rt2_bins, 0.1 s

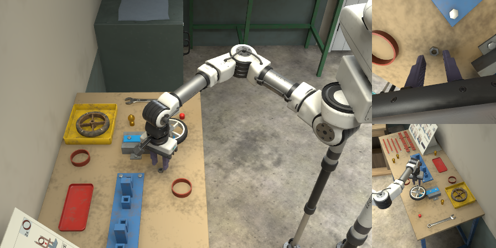R 769 -21 41, 0 0 -100, 86 -51 0, 32. Base. Camera 698 799 1013, -1 -72 -69, -100 2 0

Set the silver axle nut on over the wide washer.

0 128 128 121 128 128 128 181 128 128 128
